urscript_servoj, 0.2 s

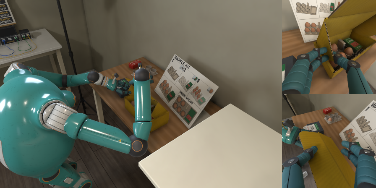R joints 46 65 3 116 86 -82 82, 499 -242 259, 53 53 -66, 77 -63 11, 63, tips 0 -39 145, 12 41 147, -12 40 147. L joints 59 21 -46 111 -158 64 -56, 504 -130 130, 62 -64 -46, -72 -70 0, 4, tips 0 11 146, 12 -13 147, -12 -7 147. Torso joints 470. Base. Camera -175 -888 916, 56 54 -62, 69 -72 0
servoj([0.7948, 1.1267, 0.0505, 2.0267, 1.5073, -1.4288, 1.4317]) # right
rq_move(129) # right
set_thumb([0.000, -0.039, 0.145]) # right
set_index([0.012, 0.041, 0.147]) # right
set_middle([-0.012, 0.040, 0.147]) # right
servoj([1.0348, 0.3626, -0.8080, 1.9447, -2.7634, 1.1190, -0.9740]) # left
rq_move(248) # left
set_thumb([0.000, 0.011, 0.146]) # left
set_index([0.012, -0.013, 0.147]) # left
set_middle([-0.012, -0.007, 0.147]) # left
set_torso([0.470])
set_base([0.000, 0.000, 0.0000])

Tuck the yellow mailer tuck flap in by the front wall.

servoj([0.6645, 1.1110, 0.1052, 2.1281, 1.4476, -1.3597, 1.4052]) # right
rq_move(122) # right
set_thumb([0.000, -0.042, 0.146]) # right
set_middle([-0.012, 0.041, 0.147]) # right
servoj([1.0420, 0.3656, -0.8068, 1.9389, -2.7449, 1.1128, -0.9862]) # left
rq_move(255) # left
set_thumb([0.000, 0.000, 0.141]) # left
set_index([0.012, 0.008, 0.138]) # left
set_middle([-0.012, -0.004, 0.144]) # left
set_base([0.000, 0.000, 0.0001])
